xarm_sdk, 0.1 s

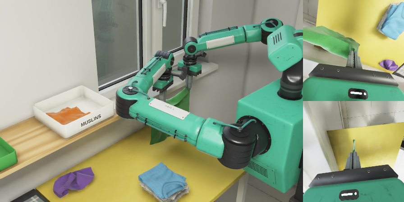R 659 -168 1059, 0 0 -100, -99 -15 0, 2. L 630 36 1057, 0 1 -100, -30 95 1, 2. Base. Camera -458 1077 1907, 65 -58 -49, -67 -75 0
right.set_servo_cartesian([659.2, -167.6, 1058.5, 179.9, 0.1, -81.7])
right.set_gripper_position(14)
left.set_servo_cartesian([630.3, 36.5, 1056.8, 179.7, 0.3, -162.6])
left.set_gripper_position(15)
base.move(0.0, 0.0, 0.0)

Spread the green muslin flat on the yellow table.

right.set_servo_cartesian([660.1, -169.1, 1064.3, 179.9, 0.2, -84.4])
right.set_gripper_position(0)
left.set_servo_cartesian([640.8, 36.1, 1062.8, 179.6, 0.5, -168.3])
left.set_gripper_position(0)
base.move(-0.1, 0.1, 0.0)
